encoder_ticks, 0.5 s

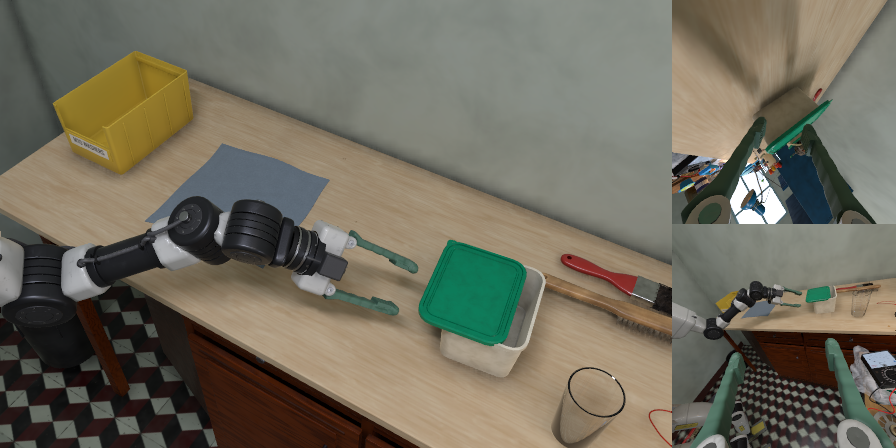R joints 52 65 -15 119 -55 23 -107, 518 -241 272, 29 88 -38, 93 -36 -12, 124. L joints 49 10 -8 93 -24 -55 -28, 788 240 98, 84 -16 -52, 53 48 70, 56. Torso joints 493. Camera 539 -327 874, 18 67 -72, 97 -24 1
2644,2786,1882,3407,1424,2304,836,124,2611,2167,1958,3104,1778,1427,1724,56,493

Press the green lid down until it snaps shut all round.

2644,2786,1882,3406,1424,2304,836,124,2744,2047,2182,2963,1533,1232,1864,56,493
